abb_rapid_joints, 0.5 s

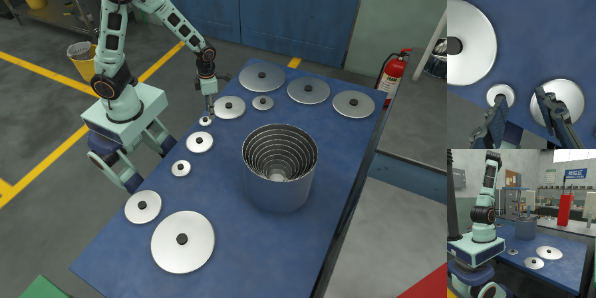R joints -17 20 28 133 -18 34 13, 274 221 108, -3 -4 -100, 72 -69 1, 43. Torso joints 330. Base. Camera 866 -507 971, -39 51 -77, 85 51 -9
MoveAbsJ [-17.4,19.9,27.9,132.9,-17.6,33.7,13.1], vmax, fine, tool0;
g_MoveTo 42.9;
Set_torso [329.6];
Set_base [0.0,0.0,0.0];

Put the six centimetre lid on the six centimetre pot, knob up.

MoveAbsJ [-27.5,24.1,26.5,136.7,-23.0,27.2,21.7], vmax, fine, tool0;
